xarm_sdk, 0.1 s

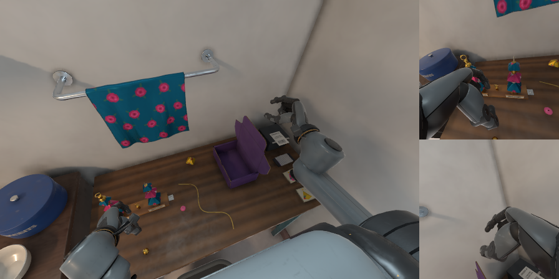R 483 -381 1132, 85 32 -43, 50 -75 43, 19, tips 17 22 123, 26 71 125, 6 44 75, -13 41 67. L 362 155 913, 11 -32 -94, -86 -50 7, 23, tips 17 -19 108, 26 -74 109, 6 -44 74, -13 -40 66. Base. Camera 124 -26 1493, 62 -22 -75, -33 -94 0
right.set_servo_cartesian([483.5, -381.0, 1132.1, 134.7, -52.4, 72.6])
right.set_gripper_position(170)
right.move_thumb(16.5, 21.7, 123.4)
right.move_index(25.7, 71.0, 125.0)
right.move_middle(5.6, 43.7, 74.9)
right.move_ring(-13.1, 40.6, 66.7)
left.set_servo_cartesian([362.0, 155.0, 912.5, 175.9, -19.6, -58.6])
left.set_gripper_position(206)
left.move_thumb(17.1, -19.3, 107.9)
left.move_index(26.5, -74.4, 109.5)
left.move_middle(5.6, -43.8, 74.5)
left.move_ring(-13.1, -39.9, 66.3)
base.move(0.0, 0.0, 0.0)

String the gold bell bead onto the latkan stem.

right.set_servo_cartesian([483.4, -380.8, 1132.2, 134.7, -52.4, 72.6])
right.set_gripper_position(171)
right.move_thumb(16.6, 21.8, 123.4)
right.move_index(25.8, 70.7, 125.0)
right.move_middle(5.6, 43.8, 74.4)
right.move_ring(-13.2, 40.8, 66.2)
left.set_servo_cartesian([342.5, 159.2, 889.7, 175.4, -20.6, -54.9])
left.set_gripper_position(191)
left.move_thumb(17.6, -20.9, 107.0)
left.move_index(26.5, -70.6, 108.4)
left.move_middle(5.6, -43.8, 74.9)
left.move_ring(-13.3, -39.9, 65.5)
